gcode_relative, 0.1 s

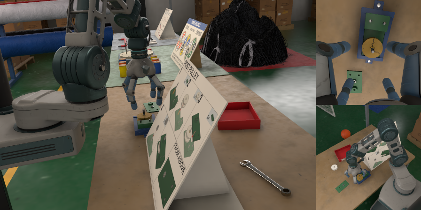R 408 157 88, 0 0 -100, -69 73 0, 107, tips 0 -63 158, 63 0 157, 0 63 158, -64 0 158. Base. Camera 176 -928 471, 24 91 -35, 96 -28 -8

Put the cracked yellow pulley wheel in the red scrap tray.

G91 G1 X-2.8 Y-6.1 Z0.0 A-0.1 B0.1 C-2.1 S106.9
